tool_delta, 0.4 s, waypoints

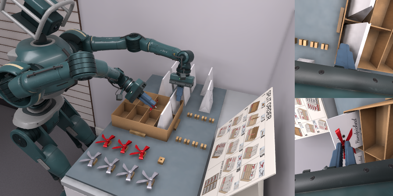R 29 622 886, 79 51 -34, -47 86 20, 7. L 164 651 977, -10 97 -24, -92 0 39, 0. Base. Camera 778, 1 55 83, 100 -1 0

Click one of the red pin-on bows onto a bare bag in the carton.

R398518501529500501499 L500500500500500500501 B500500500
